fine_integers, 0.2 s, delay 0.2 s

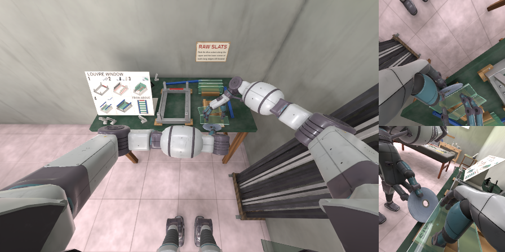R 669 -172 50, -20 1 -98, -10 99 3, 87, tips 21 4 154, 34 111 155, 9 111 154. L 560 -148 62, 96 -14 -23, 24 4 97, 0, tips 18 -49 152, 35 -68 155, 7 -71 156. Base. Head 0 54. Camera 110 4 728, 58 0 -81, 0 -100 0
66930,-17163,5036,1554,-29331,-291,8733,2107,353,15352,3363,11146,15474,919,11106,15419,55978,-14760,6186,13987,13028,9384,17,1752,-4878,15229,3496,-6762,15476,717,-7107,15626,0,0,0,16,9507

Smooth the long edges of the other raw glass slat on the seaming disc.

66460,-17473,2801,1637,-29063,-493,8410,1982,785,15336,3358,11169,15473,880,11264,15615,56228,-24573,6136,13910,12958,9569,0,2011,-7689,13961,3164,-5658,15071,713,-5215,14630,0,12,-5,16,9505
